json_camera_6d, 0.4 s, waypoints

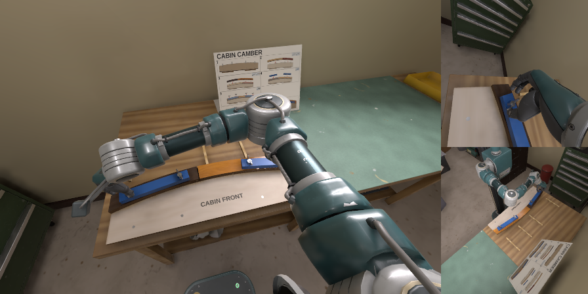R -297 135 505, 1 65 76, -93 -28 25, 41, tips 9 17 124, 24 72 126, 6 72 125, -10 41 66, -21 39 60. Base. Head -13 50. Camera 561, 0 -64 -77
{"arm": {"position": [-0.297, 0.135, 0.505], "rotation": [-0.372, 0.710, -0.598, -0.928, -0.280, 0.245], "gripper": 0.041, "thumb": [0.009, 0.017, 0.124], "index": [0.024, 0.072, 0.126], "middle": [0.006, 0.072, 0.125], "ring": [-0.010, 0.041, 0.066], "little": [-0.021, 0.039, 0.060]}, "base": [0.000, 0.000, 0.000], "head": [-0.228, 0.868]}

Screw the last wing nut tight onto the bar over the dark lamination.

{"arm": {"position": [-0.294, 0.132, 0.506], "rotation": [-0.378, 0.705, -0.600, -0.926, -0.285, 0.248], "gripper": 0.049, "thumb": [0.025, 0.013, 0.124], "index": [0.024, 0.082, 0.126], "middle": [0.006, 0.082, 0.125], "ring": [-0.010, 0.041, 0.066], "little": [-0.021, 0.039, 0.059]}, "base": [0.000, 0.000, 0.000], "head": [-0.228, 0.868]}
